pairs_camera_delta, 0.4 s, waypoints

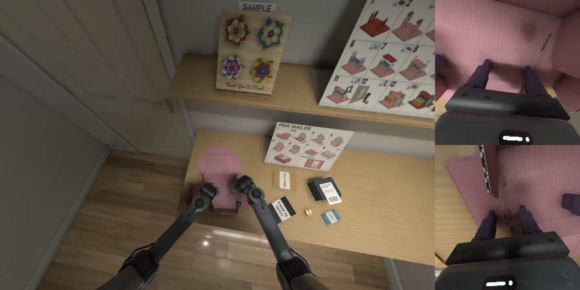R 118 285 894, -6 45 89, -100 -5 -3, 50. L -41 285 897, 1 29 96, -100 -3 2, 70. Base. Head 0 63. Camera 946, 0 -45 -89

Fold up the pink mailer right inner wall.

R: position x=+8 y=-18 z=-40 rotation rx=-0.2 ry=+0.1 rz=+0.0 grip=-1 | L: position x=-2 y=+7 z=+10 rotation rx=+0.1 ry=+0.4 rz=+0.1 grip=-1 | base forward=+0 left=+0 turn_left=+0.0
